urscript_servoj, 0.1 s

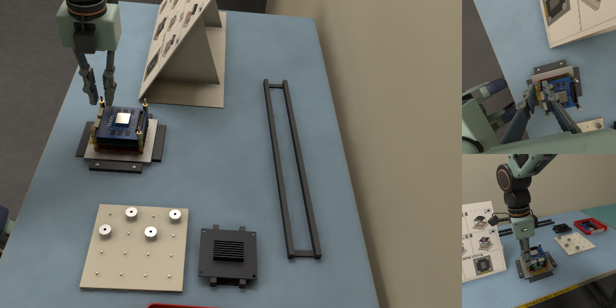R joints -21 8 8 116 -2 56 -60, 377 186 87, 0 -1 -100, 100 0 0, 18. Torso joints 225. Base. Camera 585 -499 675, 6 68 -73, 100 1 9
servoj([-0.3648, 0.1380, 0.1438, 2.0214, -0.0313, 0.9830, -1.0446])
rq_move(222)
set_torso([0.225])
set_base([0.000, 0.000, 0.0000])

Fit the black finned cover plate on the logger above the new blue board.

servoj([-0.3624, 0.1187, 0.1452, 1.9977, -0.0272, 1.0259, -1.0484])
